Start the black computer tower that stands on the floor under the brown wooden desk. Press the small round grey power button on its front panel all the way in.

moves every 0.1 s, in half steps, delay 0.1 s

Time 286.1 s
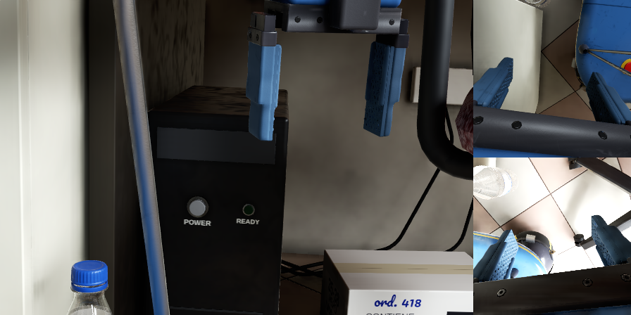C511 R517521386498599511595498533094e506478302 L432511370510599507483509402094e389476298

hold
R500506500 L500506500
R500518500e500518500 L500518500e500518500
R500532500e500536500 L500532500e501536502
R500534500e500540500 L500534500e501542502
R500524500e500528500 L500524500e500530500
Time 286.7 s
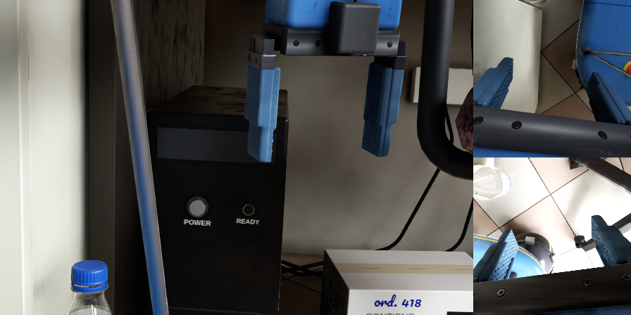C511 R517526386498599511595498533094e506482302 L432516370510599507483509402094e389480298

R500510500 L500510500
R500502500 L500502500
hold
hold
hold
R490504521508500503460
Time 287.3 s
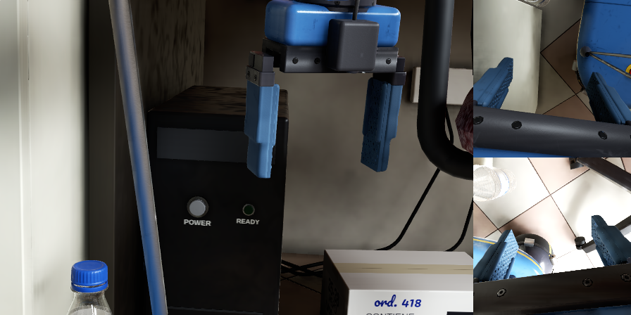C511 R517529386498599511595498533094e506486302 L432519370510599507483509402094e389483298

R478510545518498504460
R469516563525498505460
R463518574530498507500
R461518582536496509460
R461516582536496509460
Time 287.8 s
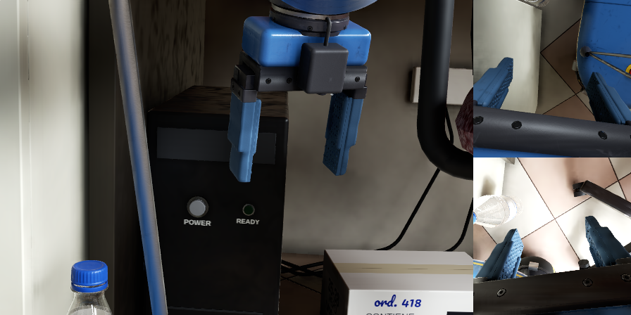C511 R511532399494596527594497533073e506486304 L432519370510599507483509402094e389483298

R461516582536496509460
R462516581536496509460
R464516580536498509460
R464516580536498509500
R465518582536496509500
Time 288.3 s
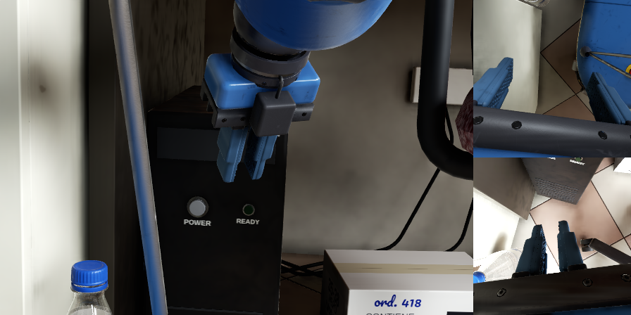C511 R500537421485582556594493534012e507486308 L432519370510599507483509402094e389483298

R468518579533496508500
R476514563528498506500
R485510546521498505500
R492504524511500504500
hold
